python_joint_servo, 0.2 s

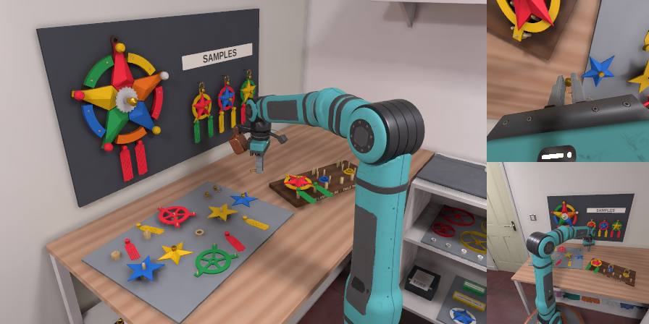R joints 42 1 106 0 73 -49, 503 -397 98, 0 0 -100, -12 99 0, 13. Camera 85 719 708, 36 -82 -44, -92 -39 -1
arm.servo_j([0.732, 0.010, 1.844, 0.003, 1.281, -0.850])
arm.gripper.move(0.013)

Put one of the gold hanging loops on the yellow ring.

arm.servo_j([0.767, 0.010, 1.845, 0.002, 1.282, -0.693])
arm.gripper.move(0.000)
